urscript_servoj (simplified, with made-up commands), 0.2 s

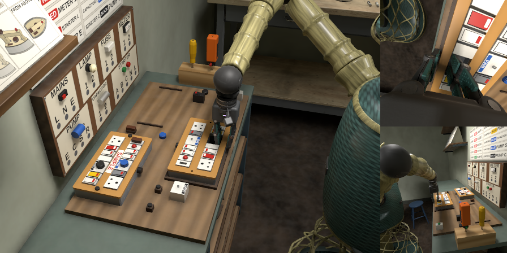R joints 125 36 66 128 -68 -72 -9, 534 -47 73, 0 1 -100, 100 2 0, 28. Torso joints 468. Camera 329 1011 965, 23 -75 -62, -96 -29 -1
servoj([2.1896, 0.6288, 1.1455, 2.2321, -1.1908, -1.2524, -0.1590])
rq_move(192)
set_torso([0.468])

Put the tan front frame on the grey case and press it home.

servoj([2.1898, 0.6292, 1.1457, 2.2332, -1.1916, -1.2512, -0.1582])
rq_move(176)
